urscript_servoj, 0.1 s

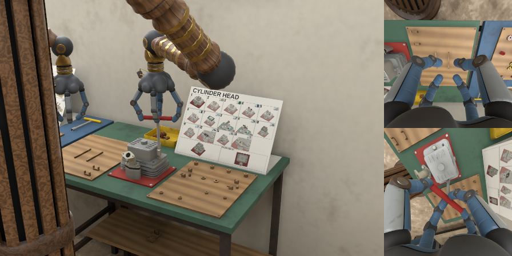R joints 3 46 -82 90 45 -96 129, 503 192 231, 1 0 -100, 67 -74 1, 103, tips 0 -61 178, 15 0 178, 0 62 178, -13 0 178. L joints 102 83 -137 121 54 -56 9, 308 525 189, 0 0 -100, -91 42 0, 46, tips 0 33 179, 33 0 179, 0 -33 179, -33 0 179. Torso joints 663. Base. Camera -441 -1088 807, 61 70 -36, 75 -66 0
servoj([0.0481, 0.7977, -1.4282, 1.5670, 0.7827, -1.6692, 2.2518]) # right
rq_move(121) # right
set_thumb([0.000, -0.061, 0.178]) # right
set_index([0.015, 0.000, 0.178]) # right
set_middle([0.000, 0.062, 0.178]) # right
set_ring([-0.013, 0.000, 0.178]) # right
servoj([1.7889, 1.4404, -2.3971, 2.1200, 0.9390, -0.9841, 0.1553]) # left
rq_move(195) # left
set_thumb([0.000, 0.033, 0.179]) # left
set_index([0.033, 0.000, 0.179]) # left
set_middle([0.000, -0.033, 0.179]) # left
set_ring([-0.033, 0.000, 0.179]) # left
set_torso([0.663])
set_base([0.000, 0.000, 0.0000])

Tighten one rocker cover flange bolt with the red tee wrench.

servoj([0.0614, 0.8698, -1.5100, 1.5688, 0.8594, -1.6131, 1.8472]) # right
rq_move(140) # right
set_thumb([-0.001, -0.032, 0.169]) # right
set_index([-0.019, 0.000, 0.153]) # right
set_middle([0.001, 0.020, 0.164]) # right
set_ring([0.022, 0.000, 0.152]) # right
set_base([0.000, 0.000, -0.0001])
